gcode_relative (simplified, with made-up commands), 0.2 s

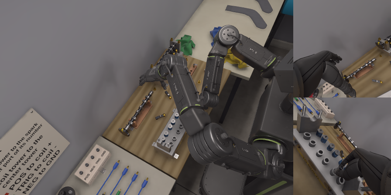R 427 41 102, -2 2 -100, 98 19 -1, 1, tips 13 29 104, 13 49 106, 6 38 53, -9 36 47, -18 35 42. L 565 87 374, 0 0 -100, -100 0 0, 81, tips 13 10 103, 18 -89 104, 3 -90 105, -11 -90 102, -24 -88 86. Base. Camera 275 560 1108, 33 -45 -83, -88 -46 -10

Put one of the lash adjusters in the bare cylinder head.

T1 G91 G1 X-0.2 Y-0.8 Z-6.2 A0.0 B0.0 C0.0 S0.0
